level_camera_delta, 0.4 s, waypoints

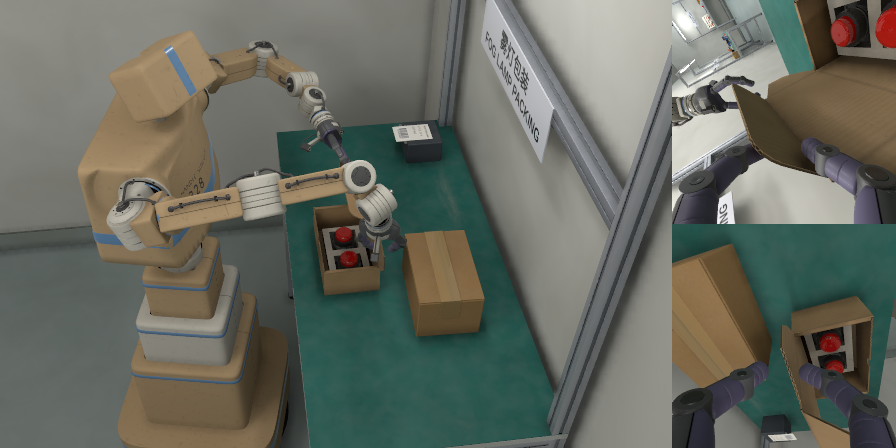R 100 1302 1279, 10 92 38, -98 2 21, 26, tips 0 -22 146, 0 21 147. L 24 1291 1562, 42 27 -87, 30 86 41, 27, tips 0 23 146, 0 -20 146. Base. Camera 2340, 0 69 72, 100 1 0

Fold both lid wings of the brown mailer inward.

R500500500500501501501t500501500i500500500 L501496539509508522495t500497500i500501500 B500500500
